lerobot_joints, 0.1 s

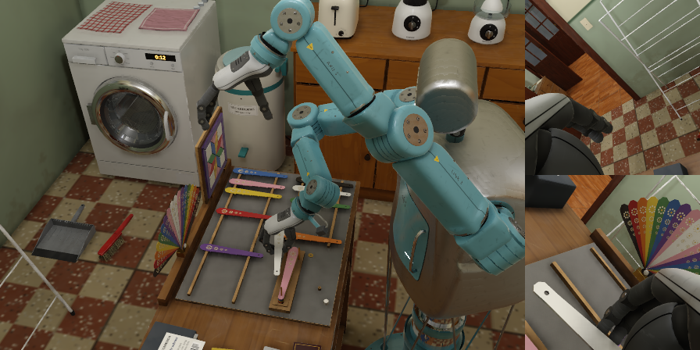R joints 76 31 -92 123 30 -98 99, 445 -101 106, 3 -3 -100, 99 -17 3, 18, tips 15 31 124, 24 64 125, 6 64 125. L joints 142 -13 -48 11 51 -105 22, 534 51 636, 0 0 -100, -100 0 0, 96, tips 15 12 123, 21 -106 124, 4 -106 125. Torso joints 312. Base. Camera 574 944 1225, -7 -77 -63, -99 12 -4
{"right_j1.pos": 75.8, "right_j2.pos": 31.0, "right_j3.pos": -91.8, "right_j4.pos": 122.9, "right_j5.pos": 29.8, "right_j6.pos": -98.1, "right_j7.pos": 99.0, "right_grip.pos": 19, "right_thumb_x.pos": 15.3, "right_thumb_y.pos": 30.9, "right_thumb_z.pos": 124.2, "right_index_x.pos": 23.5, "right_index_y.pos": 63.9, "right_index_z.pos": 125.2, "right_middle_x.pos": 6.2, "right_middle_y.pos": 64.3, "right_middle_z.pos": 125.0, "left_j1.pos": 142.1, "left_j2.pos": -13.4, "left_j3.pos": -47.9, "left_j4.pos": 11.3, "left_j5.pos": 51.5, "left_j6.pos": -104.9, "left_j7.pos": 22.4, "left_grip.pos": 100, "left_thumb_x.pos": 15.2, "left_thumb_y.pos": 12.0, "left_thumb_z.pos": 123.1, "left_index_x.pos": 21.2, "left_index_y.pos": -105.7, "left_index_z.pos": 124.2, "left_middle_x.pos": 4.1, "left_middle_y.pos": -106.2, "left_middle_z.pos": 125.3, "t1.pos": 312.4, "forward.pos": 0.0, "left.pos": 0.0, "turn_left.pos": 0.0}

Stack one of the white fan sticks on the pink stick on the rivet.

{"right_j1.pos": 73.2, "right_j2.pos": 21.7, "right_j3.pos": -90.4, "right_j4.pos": 119.0, "right_j5.pos": 29.8, "right_j6.pos": -109.5, "right_j7.pos": 108.2, "right_grip.pos": 4, "right_thumb_x.pos": 15.4, "right_thumb_y.pos": 35.1, "right_thumb_z.pos": 123.1, "right_index_x.pos": 23.2, "right_index_y.pos": 61.7, "right_index_z.pos": 124.6, "right_middle_x.pos": 6.1, "right_middle_y.pos": 62.0, "right_middle_z.pos": 124.3, "left_j1.pos": 142.1, "left_j2.pos": -13.5, "left_j3.pos": -47.9, "left_j4.pos": 11.3, "left_j5.pos": 51.5, "left_j6.pos": -104.8, "left_j7.pos": 22.5, "left_grip.pos": 100, "left_thumb_x.pos": 15.2, "left_thumb_y.pos": 12.0, "left_thumb_z.pos": 123.1, "left_index_x.pos": 21.2, "left_index_y.pos": -105.7, "left_index_z.pos": 124.2, "left_middle_x.pos": 4.1, "left_middle_y.pos": -106.2, "left_middle_z.pos": 125.3, "t1.pos": 312.4, "forward.pos": -0.1, "left.pos": 0.0, "turn_left.pos": 0.0}
